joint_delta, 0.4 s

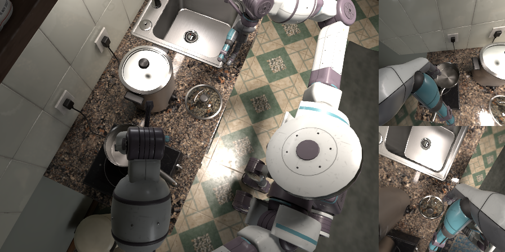R joints 128 87 -63 125 123 -96 147, 502 -318 1150, 16 85 -50, -9 -49 -87, 119, tips 21 -14 152, 30 130 154, 6 130 155. L joints 152 47 -79 110 103 -104 95, 613 128 1259, -23 -32 -92, -85 -39 35, 119, tips 21 14 152, 30 -130 154, 6 -130 154. Torso joints 337. Camera 402 259 2133, 11 -26 -96, -92 -40 0

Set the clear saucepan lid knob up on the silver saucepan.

R490504492507489515495500 L472454485529568551729500
